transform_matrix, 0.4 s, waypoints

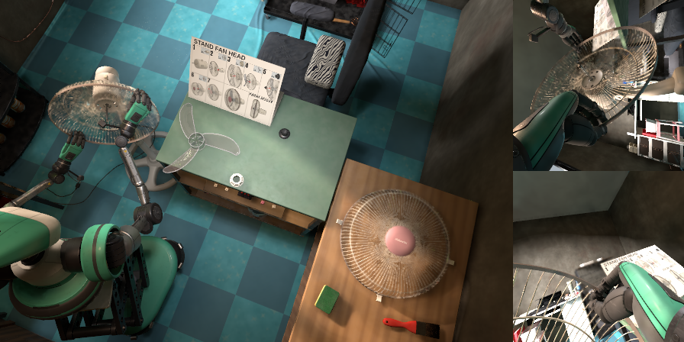R 740 -295 975, 98 -3 -19, 9 -81 58, 0, tips 16 33 124, 19 47 125, 5 48 123, -12 49 121, -28 51 109. L 677 66 733, 97 -3 -23, -11 81 -57, 0, tips 17 -41 124, 25 -52 125, 5 -59 124, -11 -56 120, -27 -56 108. Base. Camera -28 -720 2259, 28 -3 -96, -10 -100 0
right matrix: 0.168 0.086 0.982 0.740 0.581 -0.813 -0.028 -0.295 0.796 0.575 -0.186 0.975; gripper: 0.000; thumb: 0.016 0.033 0.124; index: 0.019 0.047 0.125; middle: 0.005 0.048 0.123; ring: -0.012 0.049 0.121; little: -0.028 0.051 0.109
left matrix: -0.205 -0.111 0.973 0.677 -0.584 0.811 -0.030 0.066 -0.785 -0.575 -0.231 0.733; gripper: 0.000; thumb: 0.017 -0.041 0.124; index: 0.025 -0.052 0.125; middle: 0.005 -0.059 0.124; ring: -0.011 -0.056 0.120; little: -0.027 -0.056 0.108
base: 0.000 0.000 0.000

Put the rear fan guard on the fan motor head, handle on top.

right matrix: 0.169 0.065 0.983 0.744 0.567 -0.822 -0.043 -0.298 0.806 0.565 -0.177 0.976; thumb: 0.022 0.064 0.111; index: 0.019 0.036 0.120; middle: 0.005 0.042 0.120; ring: -0.012 0.046 0.120; little: -0.026 0.046 0.107
left matrix: -0.205 -0.117 0.972 0.680 -0.585 0.810 -0.026 0.063 -0.784 -0.574 -0.234 0.734; thumb: 0.021 -0.072 0.108; index: 0.020 -0.037 0.117; middle: 0.005 -0.058 0.124; ring: -0.011 -0.054 0.120
